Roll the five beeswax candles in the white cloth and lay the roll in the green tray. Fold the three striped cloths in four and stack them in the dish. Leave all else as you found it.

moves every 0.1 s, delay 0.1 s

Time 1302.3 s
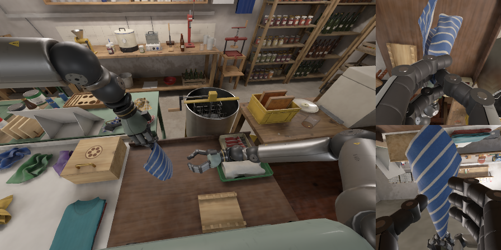C547 R505644326402518488512500401026t500478645i523521647m500521647r477521646e621573300 L465596323524597502488500599000t500505644i523507643m500489650r477505643e387511280

hold
hold
hold
hold
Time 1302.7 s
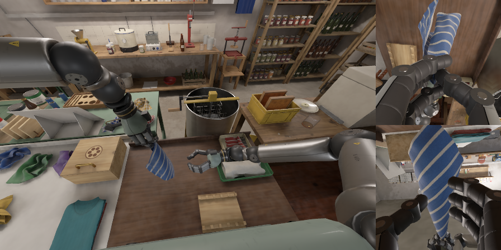C547 R505644326402518488512500401026t500478645i523521647m500521647r477521646e621573300 L465596323524597502488500599000t500505644i523507643m500489650r477505643e387511280

hold
hold
hold
hold
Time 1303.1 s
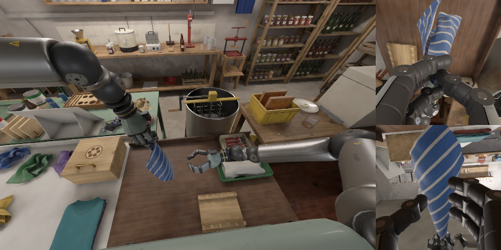C547 R505644326402518488512500401026t500478645i523521647m500521647r477521646e621573300 L465596323524597502488500599000t500505644i523507643m500489650r477505643e387511280

hold
hold
hold
hold
